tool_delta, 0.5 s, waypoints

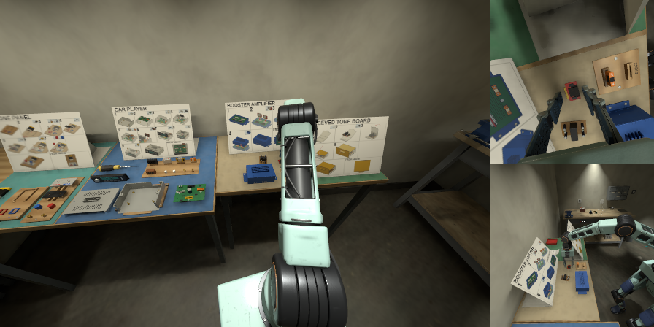R 217 629 704, 0 100 0, 9 0 -100, 48. Base. Head -14 44. Camera 665, 0 69 72, 100 0 0

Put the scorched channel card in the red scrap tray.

R500500512501499499500 E499500
